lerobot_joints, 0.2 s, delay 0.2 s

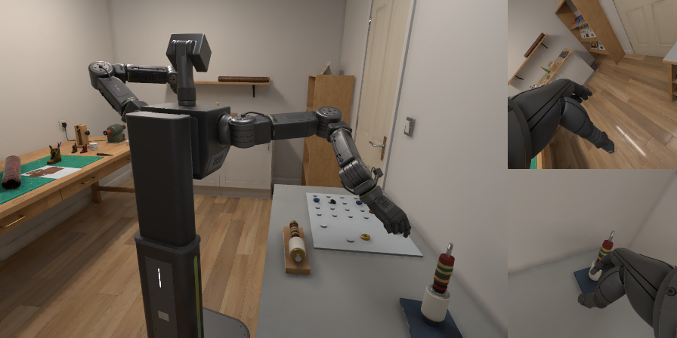R joints 100 48 102 112 -41 -55 -44, 14 -714 208, 34 -28 -90, -64 -77 0, 26, tips 12 12 105, 12 66 105, 5 36 61, -8 34 54, -18 34 47. L joints -9 121 31 124 98 -63 52, 443 264 433, 0 0 -100, -100 0 0, 81, tips 13 10 103, 18 -89 104, 3 -89 105, -11 -90 102, -24 -88 86. Torso joints 778. Base. Camera -818 -607 626, 88 35 -31, 38 -93 2
{"right_j1.pos": 99.6, "right_j2.pos": 48.4, "right_j3.pos": 102.1, "right_j4.pos": 111.5, "right_j5.pos": -41.0, "right_j6.pos": -54.9, "right_j7.pos": -44.4, "right_grip.pos": 33, "right_thumb_x.pos": 12.1, "right_thumb_y.pos": 12.4, "right_thumb_z.pos": 104.5, "right_index_x.pos": 12.4, "right_index_y.pos": 66.2, "right_index_z.pos": 105.2, "right_middle_x.pos": 5.0, "right_middle_y.pos": 36.4, "right_middle_z.pos": 61.4, "right_ring_x.pos": -8.0, "right_ring_y.pos": 33.6, "right_ring_z.pos": 53.6, "right_little_x.pos": -18.3, "right_little_y.pos": 33.9, "right_little_z.pos": 47.3, "left_j1.pos": -8.7, "left_j2.pos": 121.1, "left_j3.pos": 30.7, "left_j4.pos": 124.3, "left_j5.pos": 98.0, "left_j6.pos": -62.8, "left_j7.pos": 52.1, "left_grip.pos": 100, "left_thumb_x.pos": 12.6, "left_thumb_y.pos": 10.3, "left_thumb_z.pos": 103.3, "left_index_x.pos": 17.7, "left_index_y.pos": -89.0, "left_index_z.pos": 104.3, "left_middle_x.pos": 3.4, "left_middle_y.pos": -89.5, "left_middle_z.pos": 105.3, "left_ring_x.pos": -10.6, "left_ring_y.pos": -90.1, "left_ring_z.pos": 102.1, "left_little_x.pos": -23.7, "left_little_y.pos": -87.8, "left_little_z.pos": 85.8, "t1.pos": 777.9, "forward.pos": 0.0, "left.pos": 0.0, "turn_left.pos": 0.0}

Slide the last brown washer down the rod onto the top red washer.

{"right_j1.pos": 99.4, "right_j2.pos": 33.8, "right_j3.pos": 108.3, "right_j4.pos": 118.0, "right_j5.pos": -36.0, "right_j6.pos": -56.5, "right_j7.pos": -51.9, "right_grip.pos": 32, "right_thumb_x.pos": 12.3, "right_thumb_y.pos": 11.8, "right_thumb_z.pos": 104.3, "right_index_x.pos": 12.4, "right_index_y.pos": 65.2, "right_index_z.pos": 105.2, "right_middle_x.pos": 5.0, "right_middle_y.pos": 36.4, "right_middle_z.pos": 62.6, "right_ring_x.pos": -8.0, "right_ring_y.pos": 33.6, "right_ring_z.pos": 55.0, "right_little_x.pos": -17.3, "right_little_y.pos": 32.9, "right_little_z.pos": 50.2, "left_j1.pos": -8.6, "left_j2.pos": 120.9, "left_j3.pos": 30.6, "left_j4.pos": 124.5, "left_j5.pos": 97.7, "left_j6.pos": -62.7, "left_j7.pos": 52.2, "left_grip.pos": 100, "left_thumb_x.pos": 12.6, "left_thumb_y.pos": 10.3, "left_thumb_z.pos": 103.3, "left_index_x.pos": 17.8, "left_index_y.pos": -89.0, "left_index_z.pos": 104.3, "left_middle_x.pos": 3.4, "left_middle_y.pos": -89.5, "left_middle_z.pos": 105.3, "left_ring_x.pos": -10.6, "left_ring_y.pos": -90.1, "left_ring_z.pos": 102.1, "left_little_x.pos": -23.7, "left_little_y.pos": -87.8, "left_little_z.pos": 85.8, "t1.pos": 779.6, "forward.pos": -0.2, "left.pos": -0.1, "turn_left.pos": 0.0}
